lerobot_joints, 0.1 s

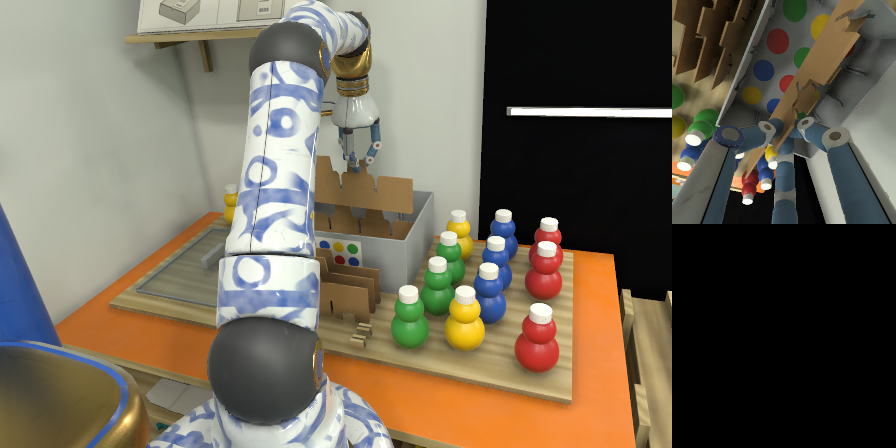R joints -16 39 -8 60 7 76 8, 634 125 259, 9 5 -99, 100 1 9, 0, tips 0 -8 145, 6 5 145, -5 5 145. Torso joints 577. Base. Camera -252 -242 617, 80 39 -45, 39 -92 -9
{"j1.pos": -15.6, "j2.pos": 38.6, "j3.pos": -7.7, "j4.pos": 59.8, "j5.pos": 7.0, "j6.pos": 76.4, "j7.pos": 7.9, "grip.pos": 0, "thumb_x.pos": 0.0, "thumb_y.pos": -8.4, "thumb_z.pos": 145.5, "index_x.pos": 6.0, "index_y.pos": 4.8, "index_z.pos": 144.8, "middle_x.pos": -4.9, "middle_y.pos": 4.7, "middle_z.pos": 145.3, "t1.pos": 577.0, "forward.pos": 0.0, "left.pos": 0.0, "turn_left.pos": 0.0}

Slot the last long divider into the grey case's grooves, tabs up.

{"j1.pos": -15.7, "j2.pos": 38.4, "j3.pos": -7.7, "j4.pos": 61.2, "j5.pos": 7.0, "j6.pos": 75.1, "j7.pos": 8.0, "grip.pos": 12, "thumb_x.pos": 0.0, "thumb_y.pos": 11.1, "thumb_z.pos": 133.0, "index_x.pos": -16.2, "index_y.pos": -9.0, "index_z.pos": 126.3, "middle_x.pos": 18.4, "middle_y.pos": -10.3, "middle_z.pos": 125.6, "t1.pos": 577.0, "forward.pos": 0.0, "left.pos": 0.2, "turn_left.pos": 0.0}
